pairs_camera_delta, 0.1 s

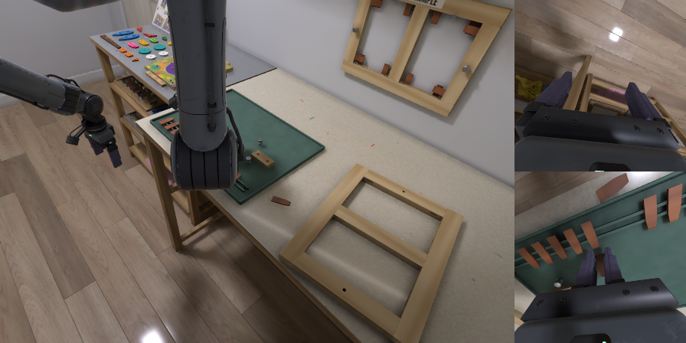R -140 -102 871, -7 72 69, -55 -61 57, 18. L -519 -51 1018, -6 72 69, -81 -44 39, 94. Base. Camera 1395, 6 -72 -69

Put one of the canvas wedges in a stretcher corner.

R: position x=+53 y=+9 z=-5 rotation rx=-0.4 ry=+5.0 rz=+4.2 grip=-1 | L: position x=+0 y=+0 z=+0 rotation rx=+0.0 ry=+0.0 rz=+0.0
